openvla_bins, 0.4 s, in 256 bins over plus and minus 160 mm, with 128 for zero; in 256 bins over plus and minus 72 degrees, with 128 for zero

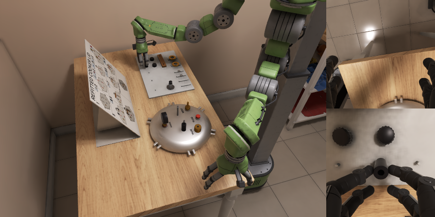R -125 -290 1560, 3 70 72, 26 69 -68, 20, tips 18 -17 147, 18 19 147, -18 18 147, -18 -19 147. L 219 246 856, 3 69 72, -100 7 -3, 126, tips 18 74 147, 18 -74 147, -18 -74 147, -18 74 147. Base. Camera 1730, -3 -70 -72

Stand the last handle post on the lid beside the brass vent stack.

128 128 128 128 128 128 3 128 140 123 128 113 120 128 113 120 128 144 120 128 128 128 128 128 128 255 128 128 128 128 128 128 128 128 128 128 128 128 128 128 128
